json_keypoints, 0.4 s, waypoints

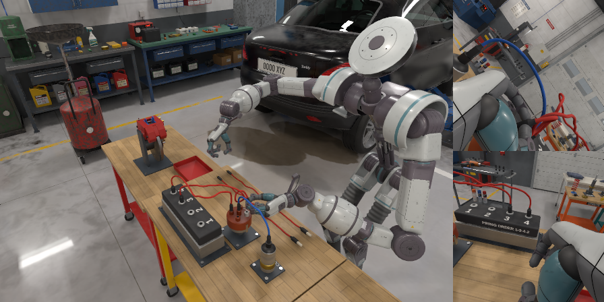R 672 -351 190, -3 39 -92, 100 8 0, 16, tips 24 33 133, 25 84 135, 9 54 92. L 719 15 189, 76 -65 -1, -65 -76 -1, 0, tips 21 -44 132, 28 -71 135, 9 -56 79. Base. Camera 1147 843 1009, -33 -78 -52, -91 41 -4
{"right": {"points": [675.5, -397.4, 300.8, 654.1, -352.0, 190.4, 689.9, -349.1, 190.5], "thumb": [24.1, 32.8, 132.9], "index": [25.4, 84.0, 135.3], "middle": [8.7, 54.1, 92.5]}, "left": {"points": [628.2, 93.6, 190.8, 712.8, 7.9, 189.0, 725.8, 23.1, 189.2], "thumb": [21.3, -44.3, 131.9], "index": [27.8, -70.7, 135.1], "middle": [8.8, -56.1, 78.9]}, "base": [0.0, 0.0, 0.000]}

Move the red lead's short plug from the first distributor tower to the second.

{"right": {"points": [675.1, -396.3, 301.7, 653.7, -351.1, 191.2, 689.6, -348.1, 191.3], "thumb": [24.0, 33.0, 132.9], "index": [25.4, 84.2, 135.3], "middle": [8.7, 54.1, 92.6]}, "left": {"points": [627.7, 153.3, 322.7, 666.9, 42.2, 297.9, 685.3, 50.1, 299.7], "thumb": [28.0, -68.3, 118.0], "index": [32.6, -47.6, 119.0], "middle": [8.8, -55.5, 79.1]}, "base": [0.1, -0.1, 0.000]}
